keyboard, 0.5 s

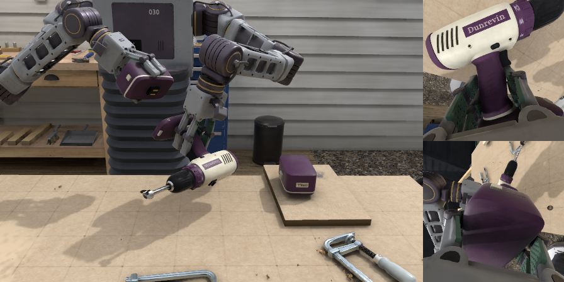R -157 214 952, 74 61 -29, -55 79 26, 79. L -45 345 882, -29 95 11, -68 -12 -73, 49. Camera 1324, 1 36 93, 100 -2 0

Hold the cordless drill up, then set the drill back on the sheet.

R> d10 f4 w6 x10 L> a15 r22 w2 e1 j6 x8
